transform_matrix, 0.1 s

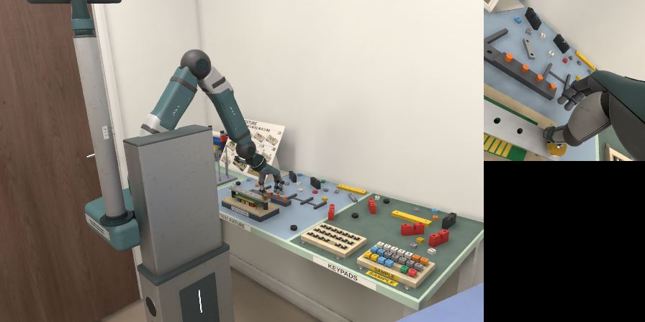R -13 -475 952, 0 0 -100, -18 -98 0, 44, tips 19 17 125, 24 77 125, 6 76 125. Base. Camera -987 507 1518, 72 -62 -30, -67 -74 -6
matrix: 0.984 -0.178 -0.004 -0.013 -0.178 -0.984 0.001 -0.475 -0.004 -0.001 -1.000 0.952; gripper: 0.044; thumb: 0.019 0.017 0.125; index: 0.024 0.077 0.125; middle: 0.006 0.076 0.125
base: 0.000 0.000 0.000

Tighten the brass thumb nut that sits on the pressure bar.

matrix: 0.980 -0.200 -0.004 -0.026 -0.200 -0.980 0.001 -0.482 -0.004 -0.001 -1.000 0.952; gripper: 0.042; thumb: 0.016 0.020 0.124; index: 0.024 0.076 0.125
